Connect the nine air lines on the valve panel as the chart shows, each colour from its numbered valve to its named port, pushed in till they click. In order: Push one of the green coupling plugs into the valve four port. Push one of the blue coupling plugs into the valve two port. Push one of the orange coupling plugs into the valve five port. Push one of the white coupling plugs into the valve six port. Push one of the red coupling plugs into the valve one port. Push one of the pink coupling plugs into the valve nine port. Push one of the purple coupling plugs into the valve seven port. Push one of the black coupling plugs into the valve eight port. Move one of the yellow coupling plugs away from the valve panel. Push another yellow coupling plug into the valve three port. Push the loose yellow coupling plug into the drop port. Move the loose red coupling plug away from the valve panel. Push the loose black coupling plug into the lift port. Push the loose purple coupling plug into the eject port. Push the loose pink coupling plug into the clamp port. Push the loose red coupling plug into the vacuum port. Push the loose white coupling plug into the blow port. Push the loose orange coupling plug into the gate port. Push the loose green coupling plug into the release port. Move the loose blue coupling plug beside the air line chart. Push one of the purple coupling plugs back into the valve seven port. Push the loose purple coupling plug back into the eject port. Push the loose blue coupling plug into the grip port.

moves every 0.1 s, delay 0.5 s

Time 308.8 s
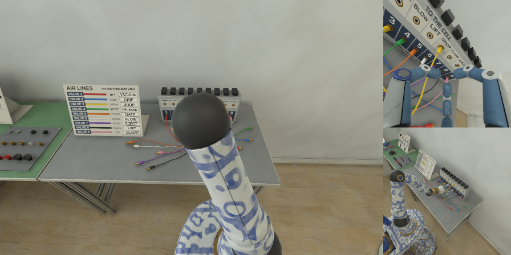C548 R532635398518539590594465497027t500478633i519511633m481511633e505545296 E500548

R520516483486528506500e452561518
R521520483487529505500
R522524483488530504500
R520533485490525503500
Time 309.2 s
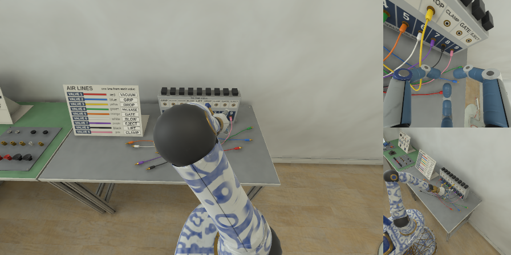C548 R542642389536565567593476472027t500478633i519511633m481511633e495549290 E500548

R515542488493519502500
R508541493497511501500
R503532497
R500518499
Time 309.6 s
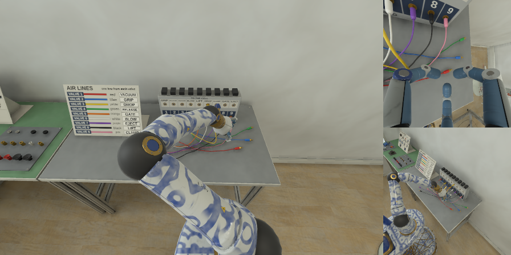C548 R549649382548580537580477444027t500478633i519511633m481511633e476571296 E500548

hold
hold
hold
R508505502500501500500
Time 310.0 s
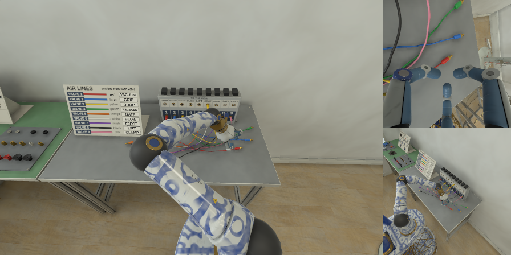C548 R556665376553584513562473426027t500478633i519511633m481511633e474586307 E500548

R515511505
R520514506499502500500
R520515505499502501500
R518518505500502501500
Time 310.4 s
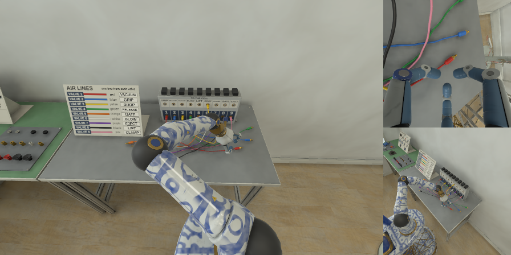C548 R556670376553584513561473426027t500478633i519511633m481511633e474588309 E500548

R515520504
R509518502
R504515500
R502508500
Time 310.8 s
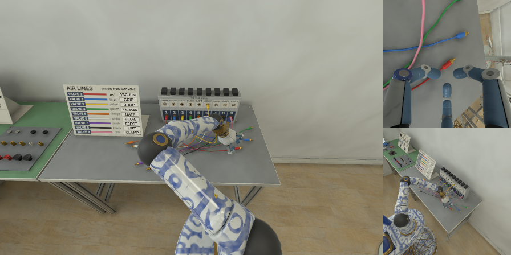C548 R561673378553584512560472425027t500478633i519511633m481511633e477590314 E500548

R500503500500500500500
hold
hold
Rt500503501i497498500m502498500
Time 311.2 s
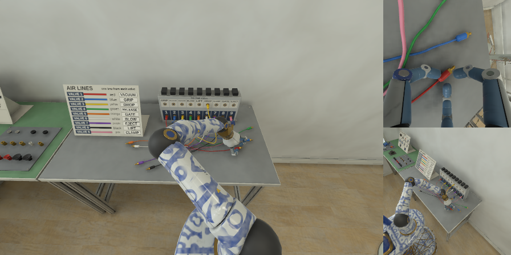C548 R567681379553584510559473424027t500478633i519511633m481511633e481594320 E500548

Rt500505501i495497500m504497500
Rt500505500m504497500
Rt500505500i495497500m505497500
Rt500504500i495498500m505497500
Rt500504500i499500500
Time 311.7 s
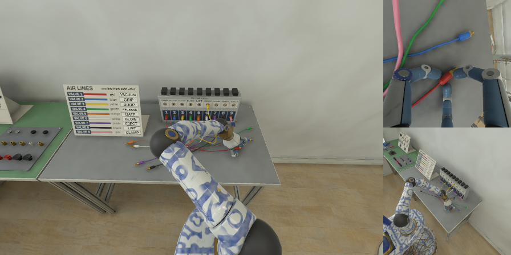C548 R567683379553584511559473424027t500479632i519511633m482511633e482595321 E500548

Rt500500499i497498498m503499498
Rt500502497i494497496m505497496
hold
Ri496498498
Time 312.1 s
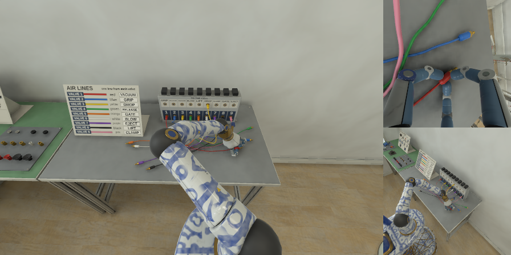C548 R567683379553584511559473424015t500484633i513508633m486508633e482595321 E500548

R499501500t500503498m504497496
Rm505496496
Rt500504497m506495495
Ri497498500
Rt500505497i497498499m507494494
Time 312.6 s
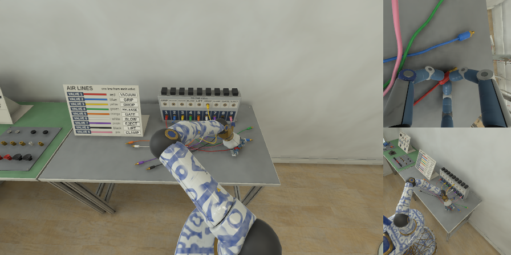C548 R567683379553584511558473424012t500485632i510506631m488507633e482595321 E500548

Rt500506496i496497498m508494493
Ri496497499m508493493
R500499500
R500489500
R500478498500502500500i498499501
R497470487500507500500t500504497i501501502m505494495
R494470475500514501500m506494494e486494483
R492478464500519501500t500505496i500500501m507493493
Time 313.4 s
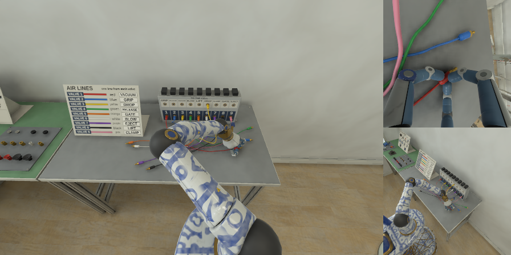C548 R567683379553584511558473424010t500485632i509505630m488507633e481595321 E500548

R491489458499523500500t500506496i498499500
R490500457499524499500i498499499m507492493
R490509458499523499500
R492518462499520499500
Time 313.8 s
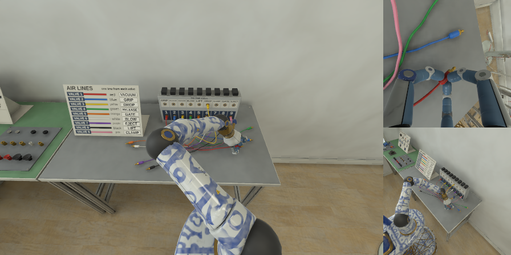C548 R566674376553584508554473420010t500485632i509505631m488507632e480592318 E500548

R494525469499517498500
R496525482499510499500
R499521493i500500501
R501512499t500505496i501500501m506493494
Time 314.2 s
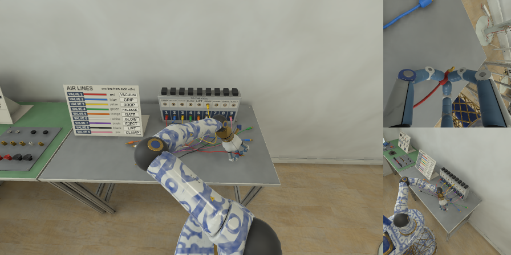C548 R562671358553585491527474407010t500485632i509505631m488507632e474593311 E500548

Rm505494495
hold
hold
hold
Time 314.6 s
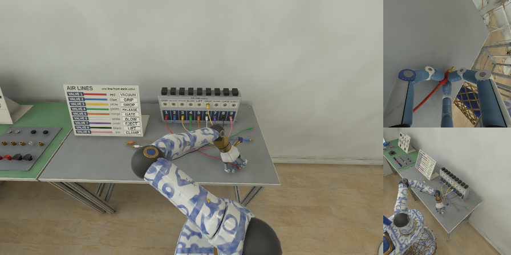C548 R560681348551584481508473404010t500485632i509505631m488507632e470600308 E500548

Rt500502498m503497497
Rt500500501m501500500
Rt500499500i501501500m499500500
Rt500498500i502501500m498501500
Rt500498500i502502500m497501500
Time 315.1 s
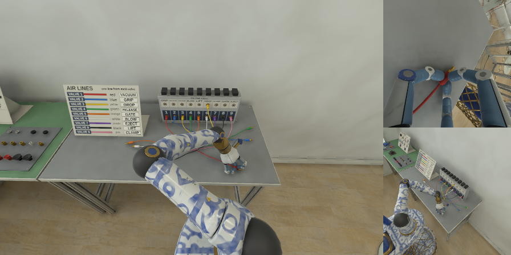C548 R560683348551584481508473404011t500485632i510505632m488507632e470602309 E500548

Rt500497500i503502500m497501500
Rt500496500i507504500m496502500
R500500500
hold
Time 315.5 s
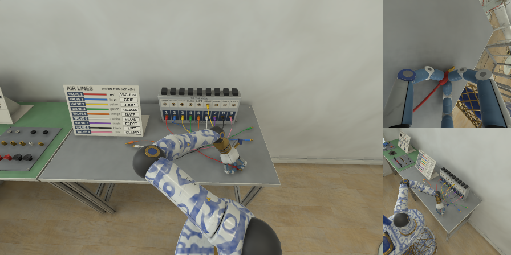C548 R560683348551584481508473404013t500484632i510505632m487508632e470601309 E500548

Ri502502501
Rm499501500
hold
hold
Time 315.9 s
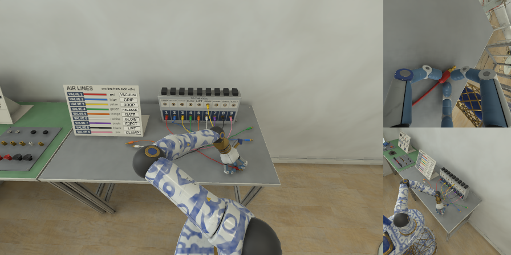C548 R560683348551584481508473404022t500480632i515508632m483509632e470601309 E500548

hold
R499495500
R498486501
R494480502
R489480505e495496491
R483482507
R480485508
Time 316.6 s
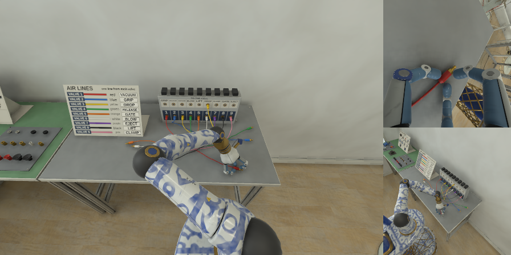C548 R560683348551584481508473404026t500479632i518511633m482511632e470601309 E500548

R481487507
R484490507
R489493505
R495497502
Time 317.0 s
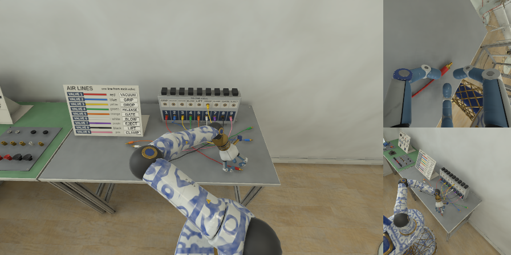C548 R557676349551584481508473404027t500479632i518511633m481511632e469599307 E500548

hold
hold
R496495500498496502500
R491490500495490505500
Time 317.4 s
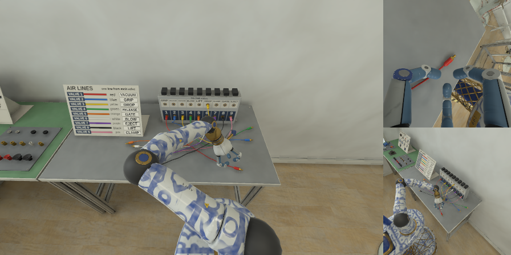C548 R549670352551584481508473404027t500479632i518511633m481511632e467597303 E500548

R486488500492483509500
R482487500489479511500
R479487501488476512500
R478487501488475513500
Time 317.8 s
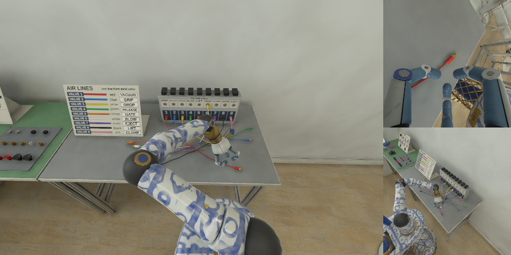C548 R548669352551584481508473404027t500479632i518511633m481511632e467597302 E500548

R479487501488475513500
R479487500487475513500
R479487501488475513500
R479488501489475513500e515477498
